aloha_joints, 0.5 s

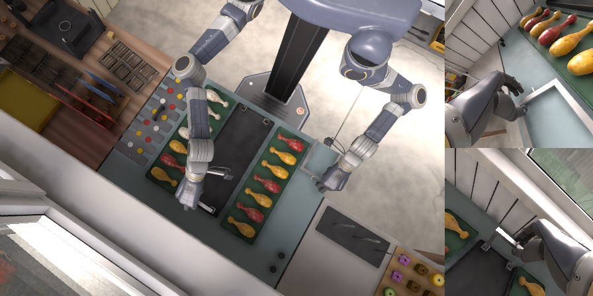R joints 5 82 -65 47 47 -62 32, 726 -13 155, 10 7 -99, 98 16 11, 8, tips 17 38 125, 21 63 127, 3 59 125, -10 40 66, -22 39 59. L joints 103 58 -95 117 51 -63 14, 400 363 24, 0 0 -100, -100 0 0, 29, tips 15 -24 124, 24 -68 125, 6 -68 125, -10 -40 66, -22 -39 59. Torso joints 509. Base. Camera 703 85 1135, -18 -12 -98, -52 85 0
[1.806, 1.018, -1.667, 2.035, 0.887, -1.103, 0.239, 0.30, 0.015, -0.024, 0.124, 0.024, -0.068, 0.125, 0.006, -0.068, 0.125, -0.010, -0.040, 0.066, -0.022, -0.039, 0.059, 0.082, 1.425, -1.127, 0.812, 0.818, -1.089, 0.551, 0.09, 0.017, 0.038, 0.125, 0.021, 0.063, 0.127, 0.003, 0.059, 0.125, -0.010, 0.040, 0.066, -0.022, 0.039, 0.059, 0.509, 0.000, 0.000, 0.000]

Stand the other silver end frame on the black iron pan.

[1.834, 0.995, -1.706, 2.027, 0.867, -1.073, 0.214, 0.14, 0.015, -0.031, 0.124, 0.024, -0.058, 0.126, 0.006, -0.058, 0.125, -0.010, -0.040, 0.066, -0.021, -0.039, 0.059, 0.079, 1.450, -1.112, 0.809, 0.828, -1.116, 0.541, 0.41, 0.016, 0.020, 0.124, 0.022, 0.075, 0.125, 0.004, 0.076, 0.125, -0.010, 0.040, 0.066, -0.021, 0.039, 0.059, 0.509, 0.000, 0.000, 0.000]
